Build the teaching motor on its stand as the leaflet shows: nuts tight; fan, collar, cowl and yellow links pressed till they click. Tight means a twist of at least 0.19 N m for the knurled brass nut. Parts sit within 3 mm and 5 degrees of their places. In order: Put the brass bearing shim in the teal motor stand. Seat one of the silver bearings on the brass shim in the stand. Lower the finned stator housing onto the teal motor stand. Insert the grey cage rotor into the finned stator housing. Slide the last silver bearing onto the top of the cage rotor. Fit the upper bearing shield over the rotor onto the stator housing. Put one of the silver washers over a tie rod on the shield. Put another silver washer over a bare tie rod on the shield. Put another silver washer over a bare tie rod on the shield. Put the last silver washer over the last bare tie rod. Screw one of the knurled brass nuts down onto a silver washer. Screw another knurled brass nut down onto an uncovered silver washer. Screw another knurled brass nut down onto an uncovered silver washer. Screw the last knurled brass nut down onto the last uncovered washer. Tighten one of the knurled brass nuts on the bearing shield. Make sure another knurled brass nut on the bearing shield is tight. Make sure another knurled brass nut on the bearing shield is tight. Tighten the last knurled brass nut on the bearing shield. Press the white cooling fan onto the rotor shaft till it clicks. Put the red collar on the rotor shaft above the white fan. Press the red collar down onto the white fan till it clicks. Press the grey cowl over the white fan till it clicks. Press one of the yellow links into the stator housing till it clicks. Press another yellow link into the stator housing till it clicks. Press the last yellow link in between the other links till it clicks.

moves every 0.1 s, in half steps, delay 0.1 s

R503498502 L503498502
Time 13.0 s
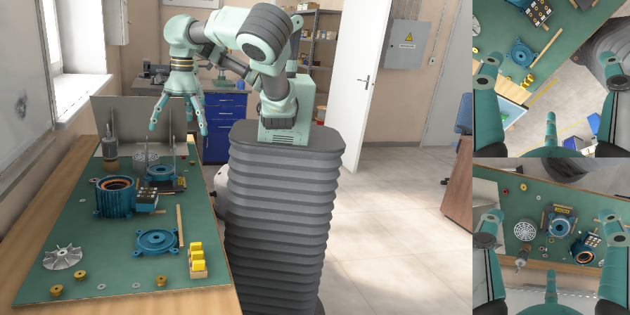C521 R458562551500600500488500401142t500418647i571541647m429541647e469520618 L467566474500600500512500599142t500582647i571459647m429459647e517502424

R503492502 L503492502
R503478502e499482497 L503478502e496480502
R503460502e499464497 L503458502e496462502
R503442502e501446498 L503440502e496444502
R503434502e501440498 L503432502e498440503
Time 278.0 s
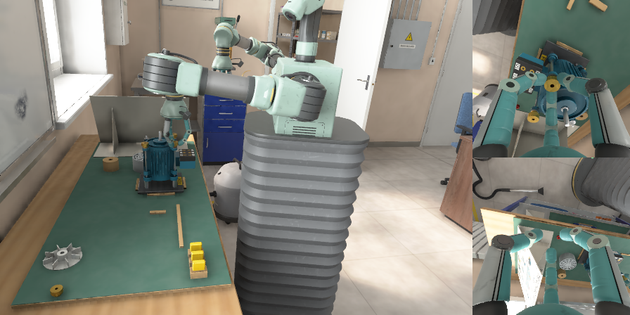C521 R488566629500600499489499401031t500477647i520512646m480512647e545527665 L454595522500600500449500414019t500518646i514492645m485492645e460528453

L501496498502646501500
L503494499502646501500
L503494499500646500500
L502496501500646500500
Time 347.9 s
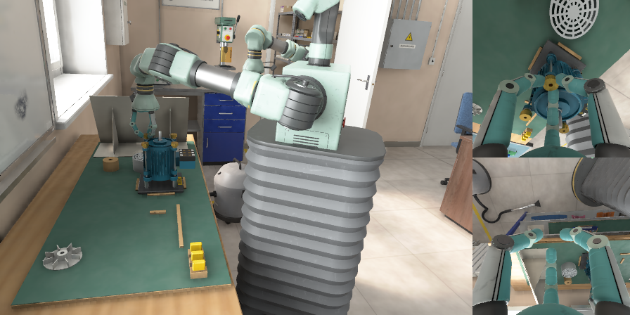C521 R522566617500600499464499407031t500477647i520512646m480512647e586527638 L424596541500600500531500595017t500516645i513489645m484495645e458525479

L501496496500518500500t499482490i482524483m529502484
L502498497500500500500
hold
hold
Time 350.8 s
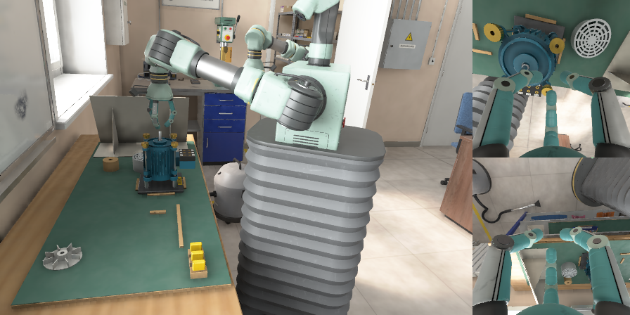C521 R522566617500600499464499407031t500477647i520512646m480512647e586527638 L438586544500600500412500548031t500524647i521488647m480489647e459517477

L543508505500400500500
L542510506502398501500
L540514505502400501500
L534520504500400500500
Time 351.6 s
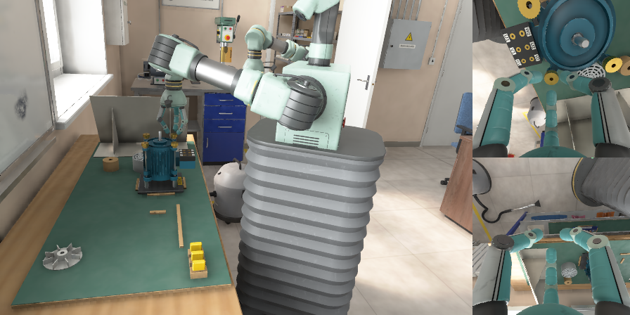C521 R522566617500600499464499407031t500477647i520512646m480512647e586527638 L448592546500600500413500451031t500524647i521488647m480489647e458520477

hold
hold
Lt500499500i499501500m501500500
Lt500495500i496503500m504502500
hold
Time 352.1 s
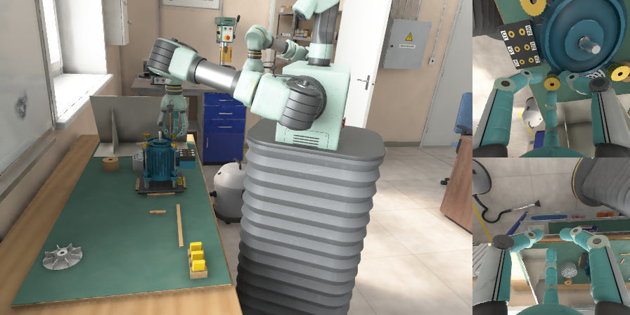C521 R522566617500600499464499407031t500477647i520512646m480512647e586527638 L449595546500600500414500448031t500524647i520488647m480489647e458522477

Lt500495500i495503500m504502500
Lt500500499i495503500m504503500
L502498497i495503500m504503500
Lt500498499i498501499m501501499
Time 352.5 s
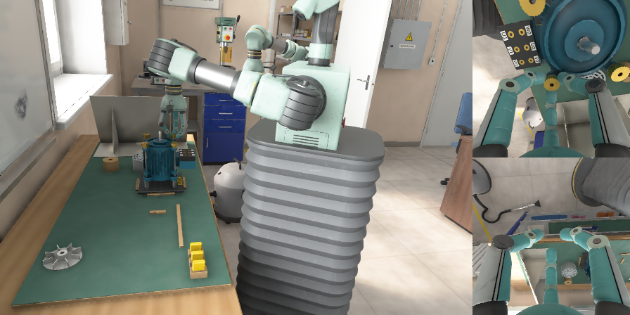C521 R522566617500600499464499407031t500477647i520512646m480512647e586527638 L448596546500600500414500448022t500520647i516491647m484491647e458522477

Lt500488496i488506493m511506493
Lt500480491i479512486m521511486
Lt500477488i474515481m526514482
Lt500479489i475515482
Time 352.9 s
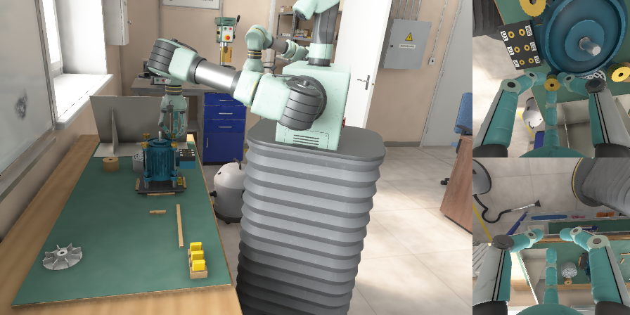C521 R522566617500600499464499407031t500477647i520512646m480512647e586527638 L448596546500600500414500448018t500518646i514492646m486492646e458522477

Lt500486493i482510489m518511489
hold
L503496499500518500500
L501496498500546500500
L501496498500572500500t500484492i480510488m519512488
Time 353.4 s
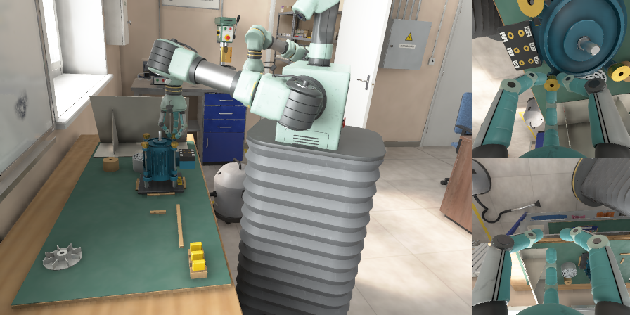C521 R522566617500600499464499407031t500477647i520512646m480512647e586527638 L448596546500600500412500452018t500518646i515493646m485492646e458522477

L501496498500586500500t500482491i478511486m522513486
L503496499500590500500t500480490i476513484m524514484
L503496499500590500500i475514483m525515483
L503496499503590499500
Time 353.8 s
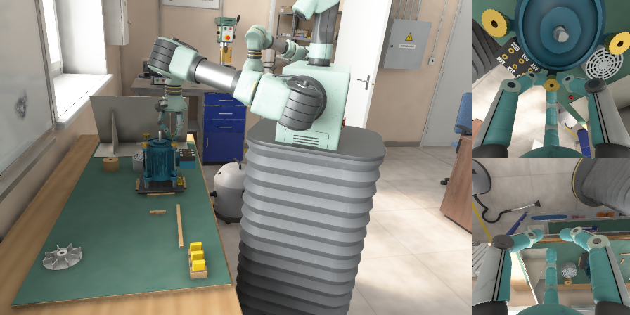C521 R522566617500600499464499407031t500477647i520512646m480512647e586527638 L448596546500600499400500498017t500517646i514492646m485492646e458521478

L503496499503590499500
L503496499501584498500
L503496499500572500500
L503496499500560500500
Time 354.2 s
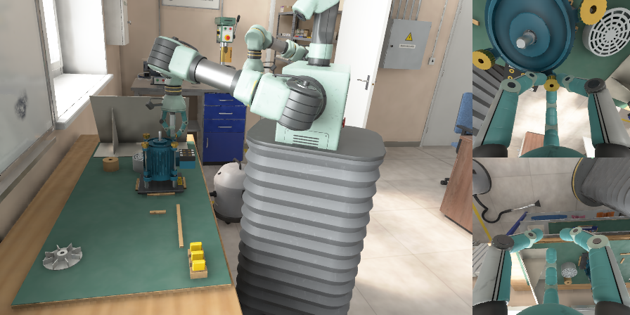C521 R522566617500600499464499407031t500477647i520512646m480512647e586527638 L448596546500600500412500547017t500517646i514492646m485492646e458521478

L506496499500554500500
L506496499500552500500
L506496499500552500500
L506496499500552500500t500480489m527513482
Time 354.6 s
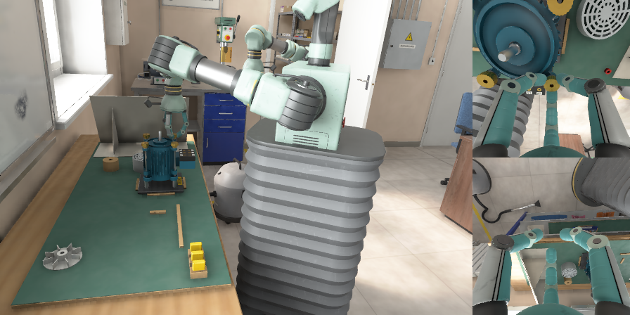C521 R522566617500600499464499407031t500477647i520512646m480512647e586527638 L448596546500600499433500574017t500517646i513491646m484493646e459520478

L506496499500552500500
L506496499500552500500
L506496499501552498500
L506496499501546498500i477517483
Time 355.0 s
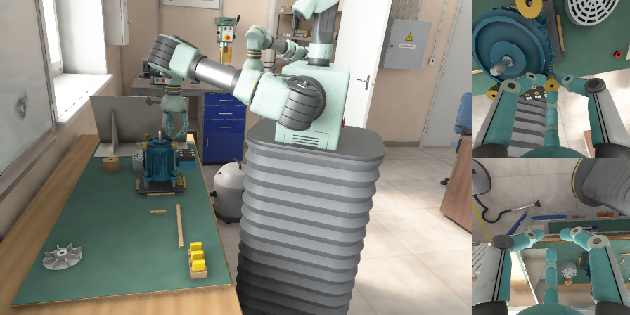C521 R522566617500600499464499407031t500477647i520512646m480512647e586527638 L448596546500600499454500589017t500517646i513490646m484493646e459520478

L506496499501534498500
L506496499500524500500
L504496498502520501500i478520483m528509483
L504496498502518501500i479521482m528508483
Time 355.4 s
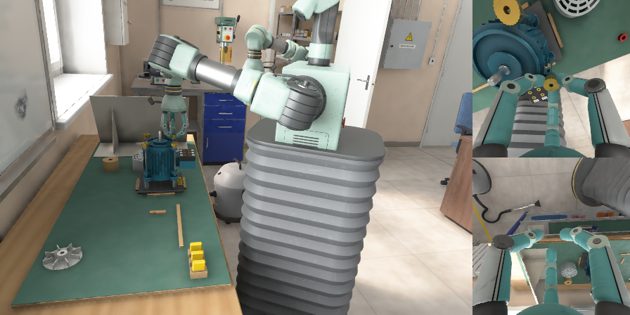C521 R522566617500600499464499407031t500477647i520512646m480512647e586527638 L448596546500600500473500596017t500517646i512488646m485495646e459520478

L504496498500518500500
L502496497500524500500i479522482m528506483
L501496498500534500500
L502496497500544500500t499481490i480524482m528505483
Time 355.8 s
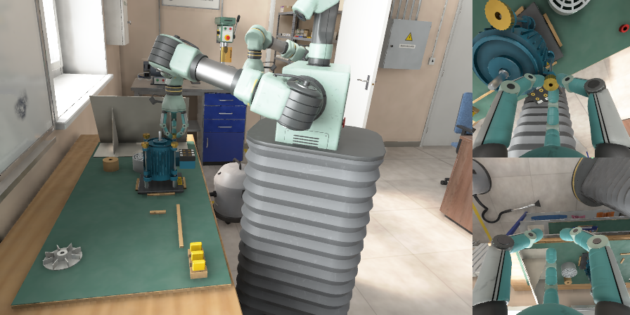C521 R522566617500600499464499407031t500477647i520512646m480512647e586527638 L448596546500600500487500599017t500516646i512488646m485496645e459519478

L502496497500550500500
L502496497500544500500t499481490i481526481m529503483
L501496498500534500500
L501496498500524500500t499481490i481527481m530502483
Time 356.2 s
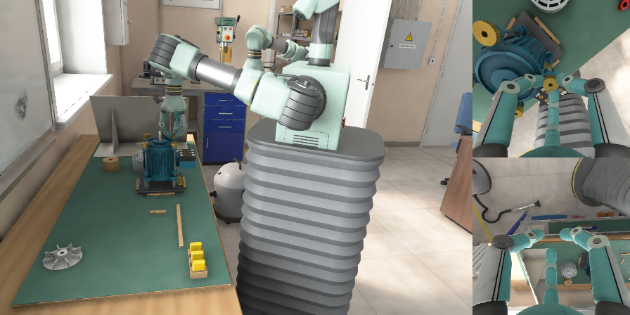C521 R522566617500600499464499407031t500477647i520512646m480512647e586527638 L449596546500600500512500599017t500516646i512488646m485496645e459519478

L501496498500520500500
L501496498500518500500t499482490i482529481m531501483
L502498497500500500500
Lt499482490m531500483
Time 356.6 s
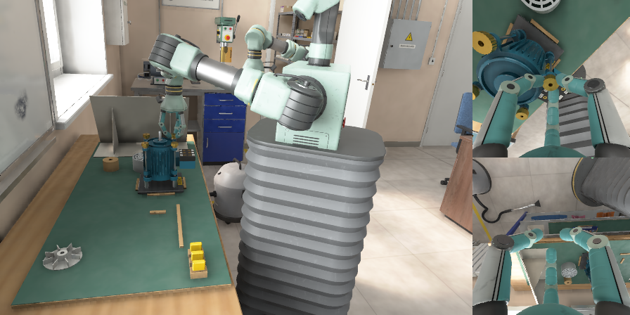C521 R522566617500600499464499407031t500477647i520512646m480512647e586527638 L449596546500600499521501598017t500516646i512488646m485496645e459519478

hold
Lt499481490i482530480m531499483
hold
Lt499482491i481528481m529500484
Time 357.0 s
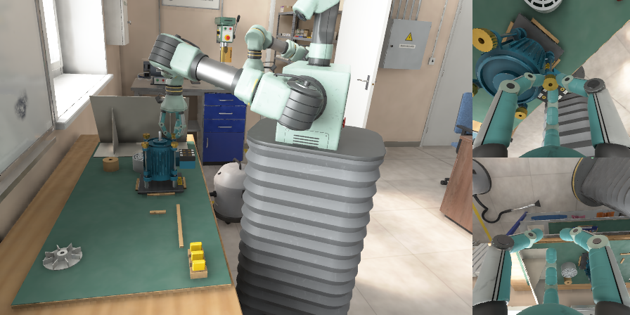C521 R522566617500600499464499407031t500477647i520512646m480512647e586527638 L449596546500600499517501598017t500516646i515489646m486495645e459519478

Lt499491496i488512492m514502493
Lt500501500i498498500m499501500
Lt500502500i499498500m498500500
Lt500503500i501498500m498499500
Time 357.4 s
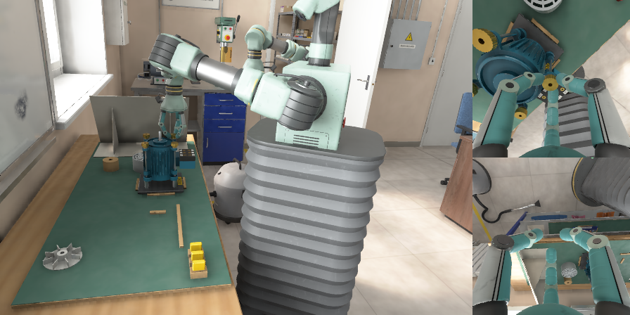C521 R522566617500600499464499407031t500477647i520512646m480512647e586527638 L449596546500600499518501598020t500517646i515488647m484495646e459519478

L502498497t500503500i503498500m498498500
Lt500503500m498498500
Lt500501500
Lt500501500i502500500m498497500
L502484497t500501500i502501500
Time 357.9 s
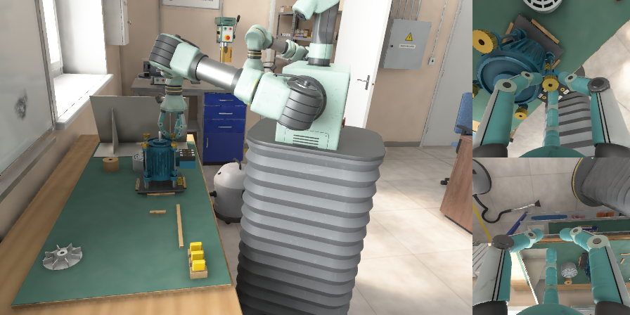C521 R522566617500600499464499407031t500477647i520512646m480512647e586527638 L448596546500600499518501598026t500521646i518486647m481493646e459519478

L502462497500498500500i501501500m500498500
L505444482500494500500t500502501i501501500m499498501
L511438459502490501500i501501500m499498501
L516454426502486501500
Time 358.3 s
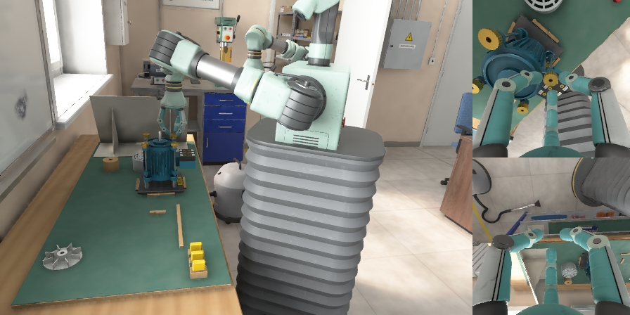C521 R522566617500600499464499407031t500477647i520512646m480512647e586527638 L449590545500600499516501599029t500523646i519487647m480490646e459514476

L522476399500484500500t500501500m499498500
L523504388501482498500i501500500
L524526393501482498500m500499500
L516542422501486498500
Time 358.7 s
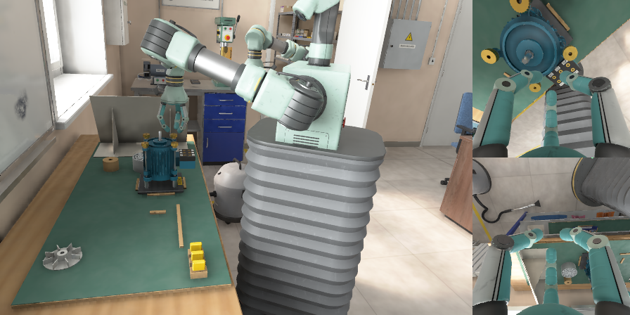C521 R522566617500600499464499407031t500477647i520512646m480512647e586527638 L452586532499600500508500600031t500524647i520488647m479488647e457511463

L510550456498492499500
L506540484
hold
hold
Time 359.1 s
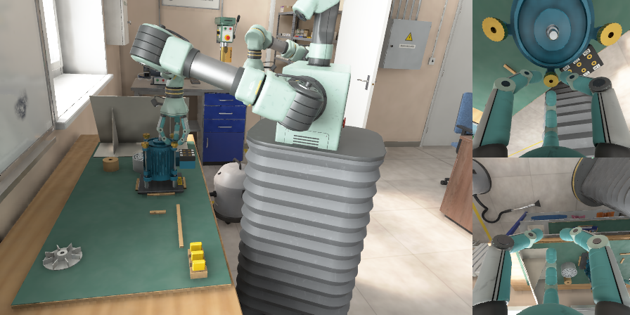C521 R522566617500600499464499407031t500477647i520512646m480512647e586527638 L453595522500600500502500600032t500524647i521488647m479488647e454515455

L502500497
hold
hold
hold
